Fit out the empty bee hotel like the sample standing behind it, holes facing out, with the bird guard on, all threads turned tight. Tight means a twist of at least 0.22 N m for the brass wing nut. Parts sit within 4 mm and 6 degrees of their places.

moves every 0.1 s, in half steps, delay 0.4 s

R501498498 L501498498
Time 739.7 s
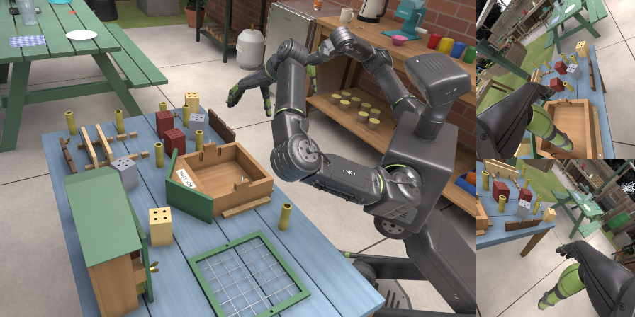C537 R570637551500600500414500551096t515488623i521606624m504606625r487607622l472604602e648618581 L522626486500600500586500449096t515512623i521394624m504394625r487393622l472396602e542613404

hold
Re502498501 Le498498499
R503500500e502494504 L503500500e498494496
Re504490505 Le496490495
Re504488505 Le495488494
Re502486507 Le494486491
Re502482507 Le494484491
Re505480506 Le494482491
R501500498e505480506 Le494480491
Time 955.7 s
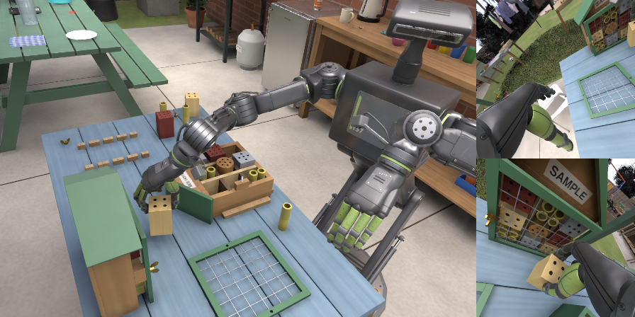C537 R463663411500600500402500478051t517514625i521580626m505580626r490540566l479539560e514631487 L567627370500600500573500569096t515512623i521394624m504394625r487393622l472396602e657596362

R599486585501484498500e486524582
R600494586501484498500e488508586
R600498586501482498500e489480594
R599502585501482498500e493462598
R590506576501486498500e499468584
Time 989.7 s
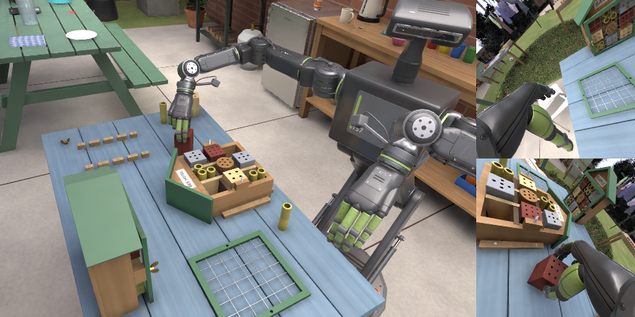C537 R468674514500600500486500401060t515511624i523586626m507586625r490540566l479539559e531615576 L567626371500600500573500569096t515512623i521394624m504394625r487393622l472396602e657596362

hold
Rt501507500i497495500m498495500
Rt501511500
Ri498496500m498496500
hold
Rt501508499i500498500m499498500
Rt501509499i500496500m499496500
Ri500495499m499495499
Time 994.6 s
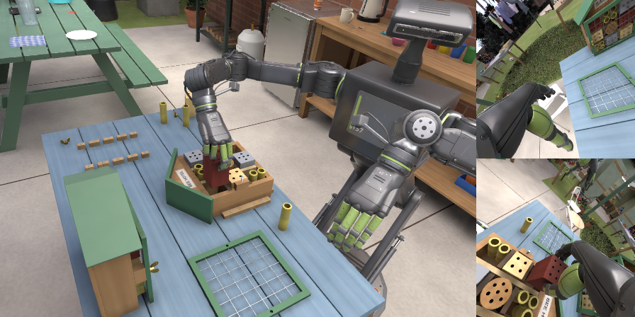C537 R498650446496600499551501414052t517514625i522580625m504580625r490540566l479539559e508616535 L567626371500600500573500569096t515512623i521394624m504394625r487393622l472396602e657596362

hold
R503496500
hold
R503500500
R503516500
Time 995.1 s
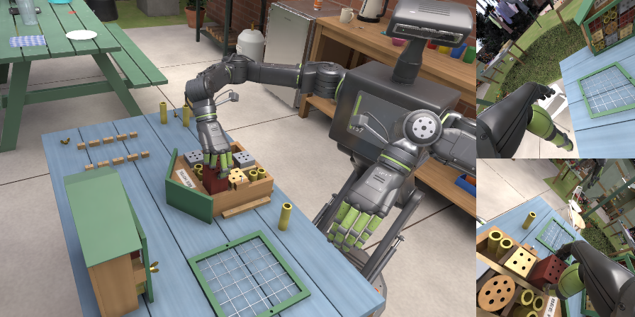C537 R498657447496600498551501414052t517514625i522580625m504580625r490540566l479539559e508619536 L567626371500600500573500569096t515512623i521394624m504394625r487393622l472396602e657596362

R503536500
R500548500
R500552500500502500500e500512497
R503548500
R503538500
R502520501
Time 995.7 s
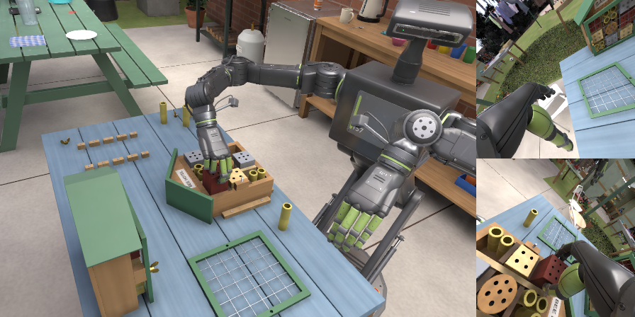C537 R498662446496600498551501414052t517513625i522580625m504580625r490540566l479539559e508620536 L567626371500600500573500569096t515512623i521394624m504394625r487393622l472396602e657596362

R502506501
R502508501i498503501m500503500
Ri496502501m499505500
R502508501500500500500i496502501m499506500
Ri496502501m499503500
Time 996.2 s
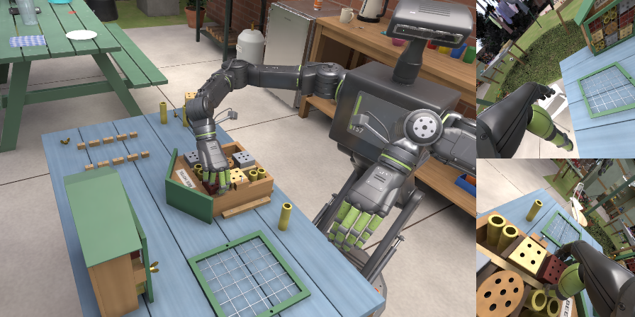C537 R498671446495600499551501414052t517513625i522580625m504580625r490540566l479539559e508623536 L567626371500600500573500569096t515512623i521394624m504394625r487393622l472396602e657596362

Ri498501501m500499500
R501498498i500500501m501497500
Ri503499500m501497500
Ri505497499
Ri506499499m500497500
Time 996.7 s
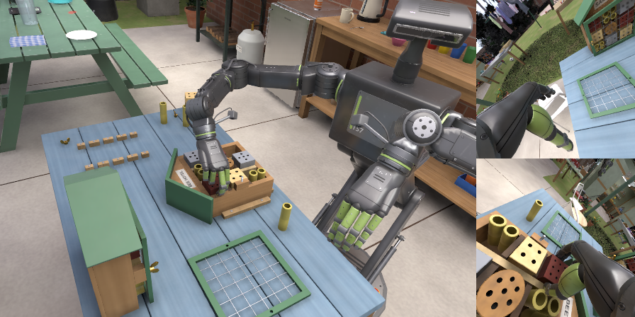C537 R498671447496600498551501414054t517514625i518583626m503585625r490540566l479539559e508623536 L567626371500600500573500569096t515512623i521394624m504394625r487393622l472396602e656597362

Ri506498499m500496500
R506500499i503497499m500495500
R507506498i499496499m500495500
R507510498i494495499m500495499
Ri494495500
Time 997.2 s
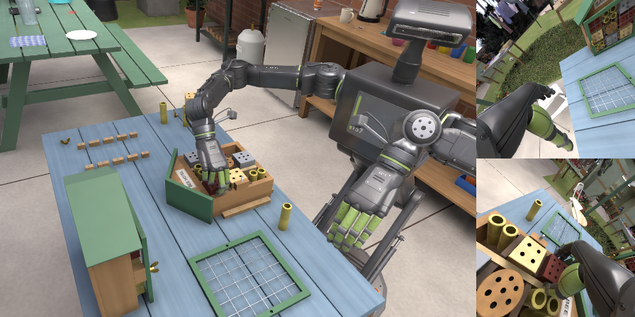C537 R498671446496600498551501414053t518515625i524583625m504583625r490540566l479539559e508623536 L567626371500600500573500569096t515512623i521394624m504394625r487393622l472396602e656597362

Ri494495501m500497499
Ri495494501m500498499
Ri496495501m500500499
Ri498498501m500502500
R500498500500500500500i502500501m500503501
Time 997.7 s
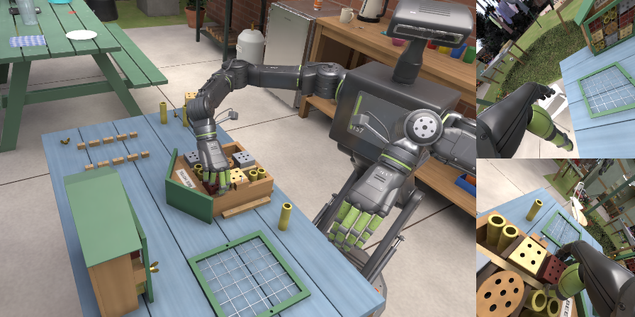C537 R498671446495600499550502414052t517513625i521580624m504580625r490540566l479539559e508623536 L567626371500600500573500569096t515512623i521394624m504394625r487393622l472396602e657597362

Ri506502500m500504501
Ri506502499m500502501
R506500499i506502498m500499500
Ri499499500
Rt498495499i500501500m503500499
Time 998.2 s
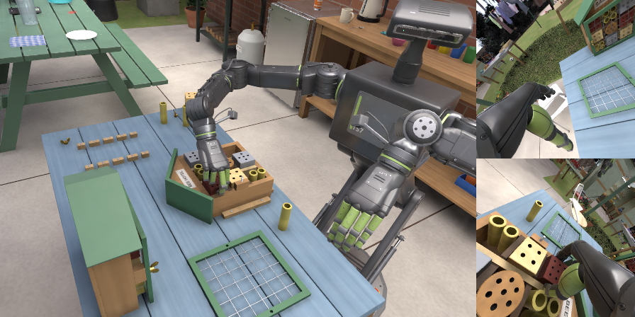C537 R498671446496600498551500414053t517514625i518581626m504582625r490540566l479539559e509623536 L567626371500600500573500569096t515512623i521394624m504394625r487393622l472396602e656597362

R505498496t498494500
R506496495t497494500m502501500
R506476495t498496500i501501500
R512454494500496500500
R539458472500482500500t499500500
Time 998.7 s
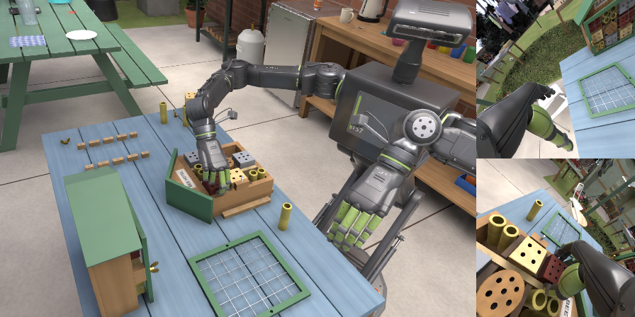C537 R498671446496600498551501414055t516512624i523583625m505583625r490540566l479539559e508623537 L567626371500600500573500569096t515512623i521394624m504394625r487393622l472396602e656597362

R572478444501466498500t500502500
R595494434504456498500t501503500e490502417
R606498437503452500500e494500415
R611498453501452498500e499506422
R616498470502452497500e503506430
